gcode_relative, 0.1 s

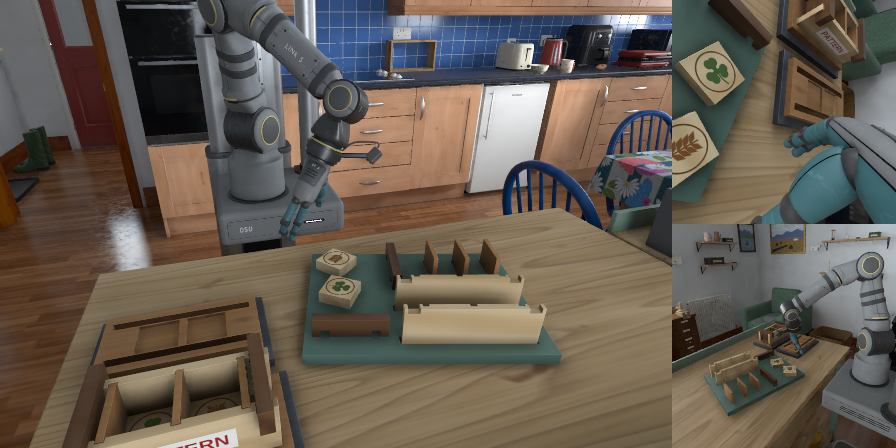R 354 58 121, -42 -6 -91, 66 -71 -26, 81, tips 13 -10 103, 18 89 104, 3 90 105. Base. Camera 1011 -69 444, -86 24 -45, 27 96 0

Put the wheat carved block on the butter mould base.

G91 G1 X3.5 Y9.0 Z4.8 A0.4 B-4.6 C-0.8 S80.6
